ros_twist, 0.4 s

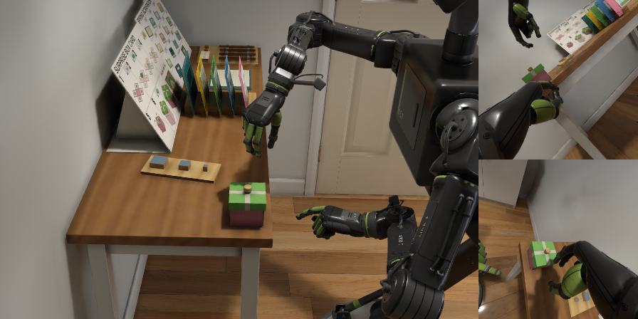R 420 -54 954, 2 3 -100, 67 75 3, 38, tips 16 20 124, 24 73 125, 6 73 125, -10 41 66, -21 39 60. L 280 37 754, 49 -20 -85, -79 32 -53, 0, tips 33 -78 95, 29 -110 121, 5 -40 64, -10 -38 58, -22 -37 55. Base. Camera 483 1108 1626, 0 -85 -52, -100 -1 2

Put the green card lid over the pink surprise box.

right_twist: {linear: {x: -0.008, y: -0.019, z: 0.004}, angular: {x: 0.00, y: 0.00, z: 0.00}}
right_gripper: {position: 0.038}
right_thumb: {thumb_x: 0.000, thumb_y: 0.000, thumb_z: 0.000}
right_index: {index_x: 0.000, index_y: 0.000, index_z: 0.000}
right_middle: {middle_x: 0.000, middle_y: 0.000, middle_z: 0.000}
right_ring: {ring_x: 0.000, ring_y: 0.000, ring_z: 0.000}
right_little: {little_x: 0.000, little_y: 0.000, little_z: 0.000}
left_twist: {linear: {x: 0.000, y: 0.000, z: 0.000}, angular: {x: 0.00, y: 0.00, z: 0.00}}
left_gripper: {position: 0.000}
left_thumb: {thumb_x: 0.000, thumb_y: 0.000, thumb_z: 0.000}
left_index: {index_x: 0.000, index_y: 0.000, index_z: 0.000}
left_middle: {middle_x: 0.000, middle_y: 0.000, middle_z: 0.000}
left_ring: {ring_x: 0.000, ring_y: 0.000, ring_z: 0.000}
left_little: {little_x: 0.000, little_y: 0.000, little_z: 0.000}
cmd_vel: {linear: {x: 0.000, y: 0.000}, angular: {z: 0.000}}
